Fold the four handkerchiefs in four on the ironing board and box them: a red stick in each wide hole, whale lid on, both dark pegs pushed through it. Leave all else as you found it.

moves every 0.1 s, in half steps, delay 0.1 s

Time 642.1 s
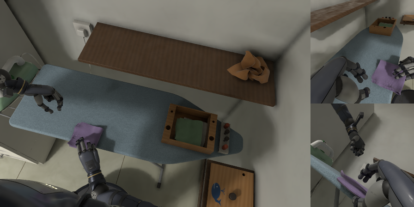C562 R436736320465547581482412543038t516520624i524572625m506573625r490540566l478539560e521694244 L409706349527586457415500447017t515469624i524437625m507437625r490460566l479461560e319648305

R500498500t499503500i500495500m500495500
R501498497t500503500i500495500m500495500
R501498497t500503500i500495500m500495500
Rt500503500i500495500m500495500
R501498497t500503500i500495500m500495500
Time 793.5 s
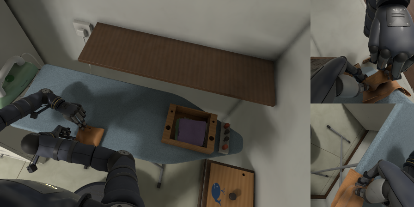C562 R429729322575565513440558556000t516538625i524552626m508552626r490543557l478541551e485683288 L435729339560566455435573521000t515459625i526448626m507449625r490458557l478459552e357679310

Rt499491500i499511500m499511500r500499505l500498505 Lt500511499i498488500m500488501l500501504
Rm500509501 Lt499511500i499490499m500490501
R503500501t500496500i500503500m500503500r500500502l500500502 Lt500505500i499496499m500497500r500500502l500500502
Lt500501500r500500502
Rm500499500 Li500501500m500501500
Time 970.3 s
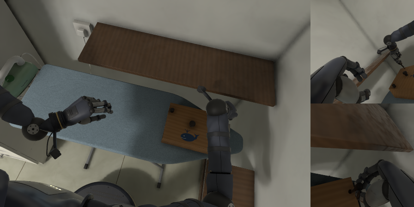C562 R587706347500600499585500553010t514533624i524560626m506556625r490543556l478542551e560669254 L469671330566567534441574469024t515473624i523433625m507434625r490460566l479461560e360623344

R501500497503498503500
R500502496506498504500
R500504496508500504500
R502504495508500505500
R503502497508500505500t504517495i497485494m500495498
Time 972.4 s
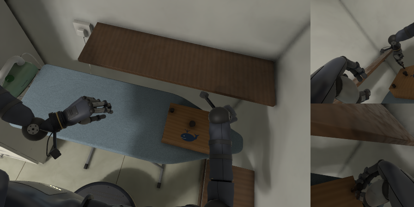C562 R587711346495600508585500553010t515533624i524560625m506555625r490543556l478542551e560670249 L469671330566567534441574469024t515473624i523433625m507434625r490460566l479461560e360623344

R500502500
R500504500i497485494m500497498
R500506500
R500508500
R498508501
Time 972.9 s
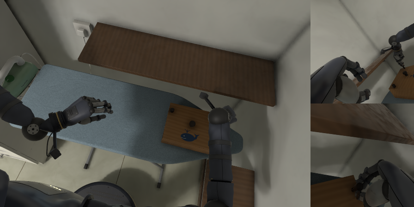C562 R587712346495600508585500553010t515533624i524560625m506556625r490543556l478542551e559671248 L469671330566567534440574469024t515473624i523433625m507434625r490460566l479461560e360623344

R497508499
R499510498
R500510500
R500510500
R500510500
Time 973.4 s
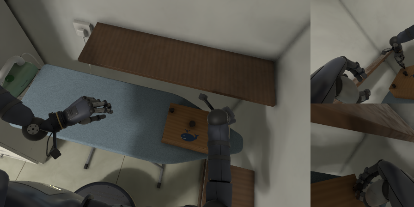C562 R587714346495600508585500553010t515533624i524560625m506556625r490543556l478542551e559672248 L469671330566567534440574469024t515473624i523433625m507434625r490460566l479461560e360623344

R500510500
R500508500
R500506500
R500504500
R500504500
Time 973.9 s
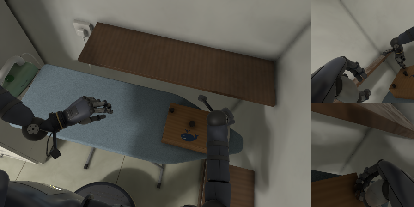C562 R587717346495600508585500553010t515533624i524560625m506556625r490543556l478542551e558672248 L469671330566567534440574469024t515473624i523433625m507434625r490460566l479461560e360623344

hold
R500502500
R500504500
Rm500498499
R497504499t504519493i497484493m500497499
Rt504522492i497483493m500496499
R500506500t504524491i497481492m500494498
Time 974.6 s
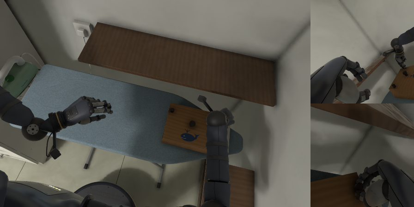C562 R587717346495600508585499553010t514533624i523560625m506556625r490543556l478542551e558673248 L469671330566567534441574469024t515473624i523433625m507434625r490460566l479461560e360623344

Rt505525490
hold
hold
hold
R498512501
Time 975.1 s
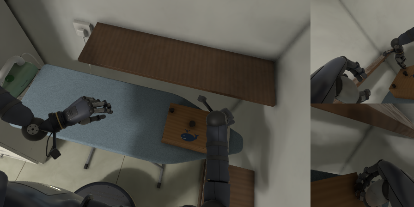C562 R587717346496600508585499553009t514533624i525559625m506555625r490543556l478542551e558673249 L469671330566567534441574469024t515473624i523433625m507434625r490460566l479461560e360623344

R498516501
R497520499
R497522499i495480491
R498524501
R500526500
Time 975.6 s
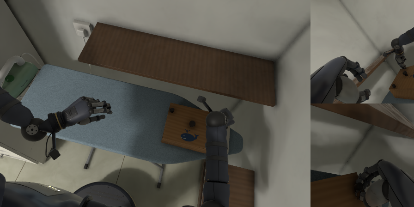C562 R587717346496600509585498553009t514533624i524559625m506555624r490543556l478542551e558673249 L469671329566567534441574469024t515473624i523433625m507434625r490460566l479461560e360623344

R497528499t504526489i497485494m499490494
hold
hold
R499530498
hold
hold
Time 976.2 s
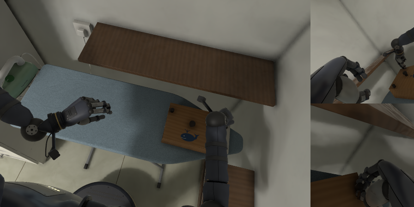C562 R587718347496599510584498554009t513534623i523560625m504555624r490543556l478542551e558673249 L469671329566567534441574469024t515473624i523433625m507434625r490460566l479461560e360623344

hold
R501526497
R501520497
R501516497
R499512498
R499510498
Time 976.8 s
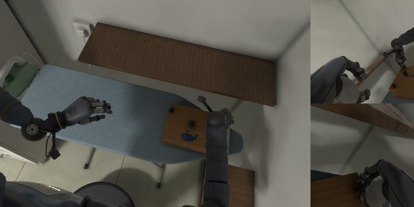C562 R587718347496599509584499554009t513534623i523560625m504555624r490543556l478542551e558673248 L469671330566567534441574469024t515473624i523433625m507434625r490460566l479461560e360623344

R501508497
hold
R500506500
hold
hold
R500500500500500500500
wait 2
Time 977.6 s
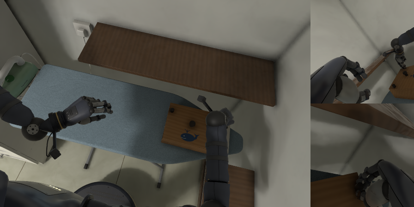C562 R587718347496600509585499553008t513534623i523560625m504555624r490543556l478542551e558673248 L469671330566567534441574469024t515473624i523433625m507434625r490460566l479461560e360623344

hold
R500500500
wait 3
Rt503518494i498489497m501493497
Rt501505499i500497499m500498499
Rt500499500i500501500m500501500
Rt500498500i500502500m499502500
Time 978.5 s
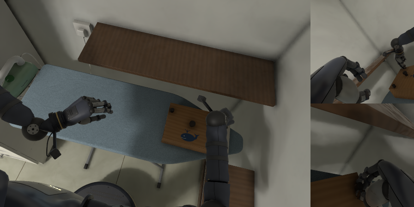C562 R587717347495600509585499553011t513533624i524562626m505555624r490543556l478542551e558673248 L469671330566567534441574469024t515473624i523433625m507434625r490460566l479461560e360623344

Rt500497500i499503500m500504500
Rt500496500i499504500m500506500
Rt501487500i500513499m500516500r500497503l500500503
Rt501489501i500514499m501514501r500498506l501498505
Rt502492501i500510499r500499505l500499503
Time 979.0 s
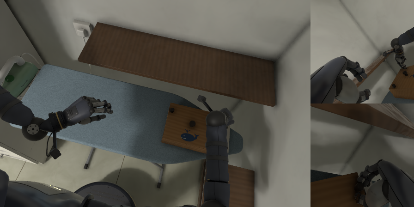C562 R587717347495600509585499553034t514523624i523573625m504570624r490540559l478541554e558673248 L469671330566567534441574469024t515473624i523433625m507434625r490460566l479461560e360623344

Rt501496501i500502500m502504501r500500503l501498505
Rt502497500i500498500r500500502
Rr500500502
Rr500500502l500500502
Rr500500502
Rr500500502l500500501
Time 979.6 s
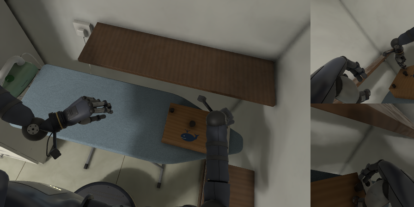C562 R587717347495600509585499553040t515519624i523575625m506574625r490540564l478539559e558673248 L469671330566567534440574469024t515473624i523433625m507434625r490460566l479461560e360623344

Rt501499501r500500502
hold
R500498500t500499501
R500494500
R502486499
R502480499499502503500t500501500
R499476498
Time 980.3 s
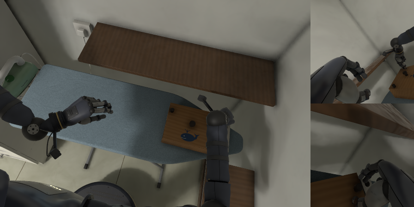C562 R587715347495600508585500553041t515518625i523575625m506574625r490540566l479539559e558672249 L469671330566567534440574469024t515473624i523433625m507434625r490460566l479461560e360623344

R499476498500500500500t500501499
R500480500
R500488500
hold
hold
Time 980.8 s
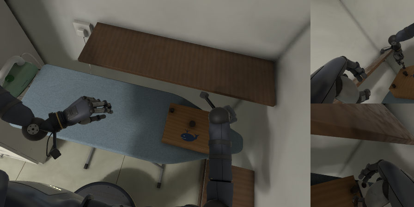C562 R587711346495600508585500553040t515519624i523575625m506574625r490540566l479539559e559671249 L469671330566567534441574469024t515473624i523433625m507434625r490460566l479461560e360623344

R499498498t500499500i500501500m500502500 Lt500501500i500499500m500498500
R498488494501500497500t500490500i500510500m500511500 Lt500510500i500490500m500490500
R495478487500498496500t500482500i500518500m500519500 Lt500518500i500482500m500482500
R492468479501498491500t500475500i500524500m500524500 Lt500525500i500476500m500476500
R490460474503498490500t500477499i500522499m500523500 Lt500527500i500474500m500474500
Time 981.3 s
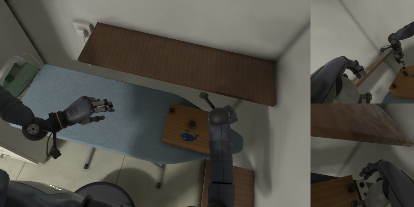C562 R586706344498600509584497554074t515503625i523592625m506592626r490540566l479539559e561669245 L469671330566567534440574469057t515489624i524416626m507417625r490460566l479461560e360623344

R487456466502496489500 Lt501522499i500481500m500477500
R483456461504496488500 Lt501514498
R483456459508494486500 Li500494499
R482458458507494485500 Lt500503499
R479460456507494485500
